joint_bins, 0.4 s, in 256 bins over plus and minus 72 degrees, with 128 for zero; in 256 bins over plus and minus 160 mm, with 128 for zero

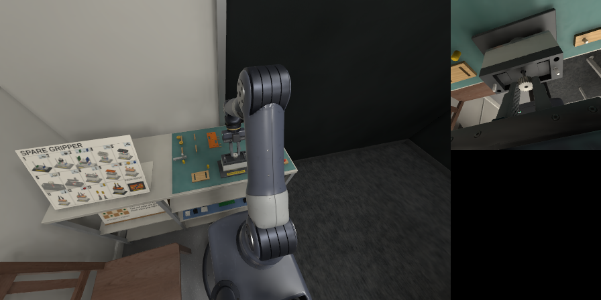R joints 2 43 83 0 80 -2, 442 -5 133, -44 1 -90, -1 -100 -1, 23. Torso joints 514. Base. Head -13 52. Camera 15 151 732, 60 -15 -79, -23 -97 1

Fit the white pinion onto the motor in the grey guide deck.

128 129 128 128 127 128 0 128 128 128 128 128 128
